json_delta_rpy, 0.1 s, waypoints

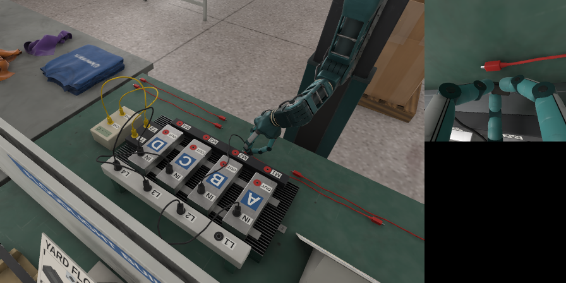R 311 -129 53, 30 -28 -91, 73 69 3, 12, tips 0 -11 150, 14 8 150, -14 8 152. Base. Camera 911 99 769, -56 -37 -74, -57 82 3

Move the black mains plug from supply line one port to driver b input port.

{"arm": {"position": {"x": -5.4, "y": -13.1, "z": 10.9}, "rotation": {"roll": 0.6, "pitch": -3.2, "yaw": -9.2}, "grip": 0.00, "thumb": {"thumb_x": 0.0, "thumb_y": 3.5, "thumb_z": -2.0}, "index": {"index_x": -3.2, "index_y": -2.1, "index_z": -2.1}, "middle": {"middle_x": 10.1, "middle_y": -6.0, "middle_z": -5.1}}, "base": {"forward": 0.0, "left": 0.0, "turn_left": -0.1}}
